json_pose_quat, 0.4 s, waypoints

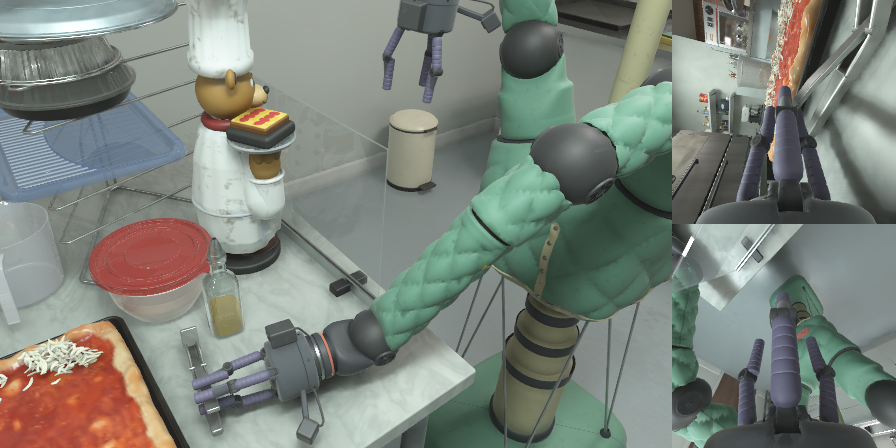R 405 -112 340, 7 -7 -100, -12 -99 6, 66. L 847 20 50, 97 -23 -8, -21 -64 -74, 24. Camera 973 503 639, -47 -68 -56, -83 56 1
{"right": {"position": [0.405, -0.112, 0.340], "rotation": [0.032, 0.997, -0.060, 0.038], "gripper": 0.066}, "left": {"position": [0.847, 0.020, 0.050], "rotation": [0.202, -0.632, 0.372, -0.649], "gripper": 0.024}}

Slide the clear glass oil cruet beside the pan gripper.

{"right": {"position": [0.406, -0.112, 0.341]}, "left": {"position": [0.837, 0.022, 0.051], "rotation": [0.202, -0.631, 0.372, -0.649], "gripper": 0.036}}
